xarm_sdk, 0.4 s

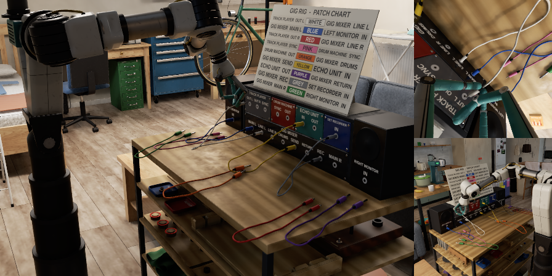R 703 44 111, 34 0 -94, -31 95 -11, 28, tips 0 -10 175, -38 -21 122, -5 4 172. Base. Camera -212 -1421 569, 45 84 -31, 88 -48 -2
arm.set_servo_cartesian([703.4, 44.3, 110.6, -173.3, 18.6, -159.9])
arm.set_gripper_position(135)
arm.move_thumb(0.0, -10.3, 174.6)
arm.move_index(-38.0, -21.4, 122.5)
arm.move_middle(-5.3, 4.5, 172.3)
base.move(0.0, 0.0, 0.0)

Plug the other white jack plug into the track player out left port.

arm.set_servo_cartesian([707.1, 43.2, 109.0, -173.8, 16.4, -160.1])
arm.set_gripper_position(116)
arm.move_thumb(0.0, -8.7, 173.9)
arm.move_index(-37.7, -21.2, 123.0)
arm.move_middle(-3.7, 0.6, 170.3)
base.move(-0.1, -0.1, 0.0)
